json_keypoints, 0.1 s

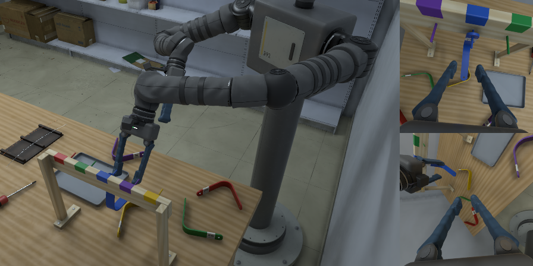R 548 -61 227, 55 46 -69, -23 -72 -66, 24. L 757 72 190, 48 23 -84, 43 -90 0, 50. Camera 1024 714 872, -50 -61 -61, -80 60 4
{"right": {"points": [481.9, -115.7, 310.1, 553.3, -44.8, 241.1, 543.4, -76.5, 212.3]}, "left": {"points": [699.3, 44.1, 291.1, 772.2, 40.6, 189.8, 742.1, 103.4, 189.8]}}

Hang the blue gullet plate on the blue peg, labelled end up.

{"right": {"points": [481.7, -115.6, 310.1, 553.3, -44.8, 241.2, 543.3, -76.5, 212.3]}, "left": {"points": [671.5, 30.2, 329.9, 736.1, 23.2, 223.2, 706.0, 86.0, 223.5]}}
